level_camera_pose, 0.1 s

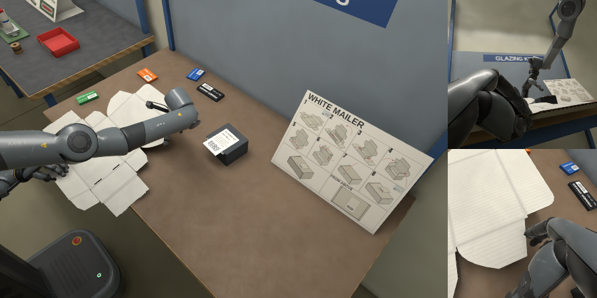R -208 871 766, -26 91 -32, 5 35 94, 96, tips 17 -13 122, 30 110 122, 6 107 125, -18 107 121. L -600 946 643, 91 39 -10, -40 83 -40, 0, tips 17 -35 122, 24 -48 123, 6 -56 124, -14 -60 119. Base. Camera 1811, 0 78 63, 100 0 0
R448718442474591468505535594096t500500500i500500500m500500500r500500500 L350736411591539490460583460000t500500500i500500500m500500500r500500500 B500500500

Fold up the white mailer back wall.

R445710437469589467494533594096i500496502 L352733412588546487453575454000t506470487i499516491m500513493r500505498
